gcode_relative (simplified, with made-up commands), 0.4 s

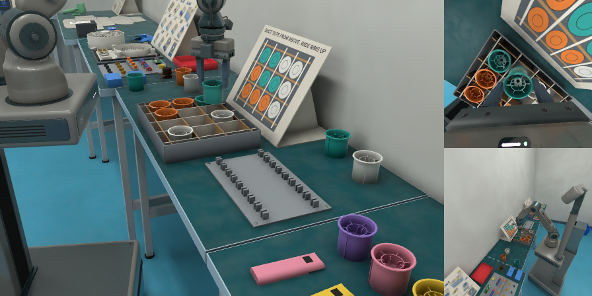R 517 56 887, 0 1 -100, 87 -49 0, 62. Base. Camera 423 -1113 1236, 9 90 -43, 99 -10 -1

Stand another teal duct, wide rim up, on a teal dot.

G91 G1 X-0.6 Y-3.6 Z-3.0 A0.0 B0.0 C0.0 S49.9
